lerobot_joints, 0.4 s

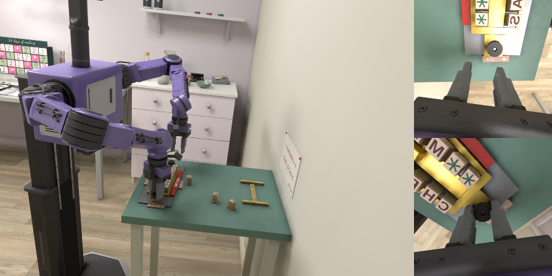R joints 97 36 63 118 61 79 -4, 393 -97 38, 0 0 -100, 90 -45 0, 27. L joints 110 59 57 131 62 85 -48, 376 199 89, 0 0 -100, -100 3 0, 37. Torso joints 836. Base. Camera 730 -1012 666, -17 91 -38, 97 22 10
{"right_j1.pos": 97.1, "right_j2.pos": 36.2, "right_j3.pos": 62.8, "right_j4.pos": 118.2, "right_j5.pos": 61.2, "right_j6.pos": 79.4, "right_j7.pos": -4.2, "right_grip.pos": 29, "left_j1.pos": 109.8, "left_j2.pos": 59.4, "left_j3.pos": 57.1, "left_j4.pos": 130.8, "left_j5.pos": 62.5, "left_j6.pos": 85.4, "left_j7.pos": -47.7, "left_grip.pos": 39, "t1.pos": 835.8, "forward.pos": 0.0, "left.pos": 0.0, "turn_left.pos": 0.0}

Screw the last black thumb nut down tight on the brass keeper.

{"right_j1.pos": 91.1, "right_j2.pos": 38.2, "right_j3.pos": 68.9, "right_j4.pos": 118.3, "right_j5.pos": 55.9, "right_j6.pos": 85.3, "right_j7.pos": 49.9, "right_grip.pos": 0, "left_j1.pos": 109.9, "left_j2.pos": 59.4, "left_j3.pos": 57.1, "left_j4.pos": 130.9, "left_j5.pos": 62.5, "left_j6.pos": 85.4, "left_j7.pos": -47.6, "left_grip.pos": 39, "t1.pos": 835.9, "forward.pos": 0.0, "left.pos": 0.0, "turn_left.pos": 0.0}
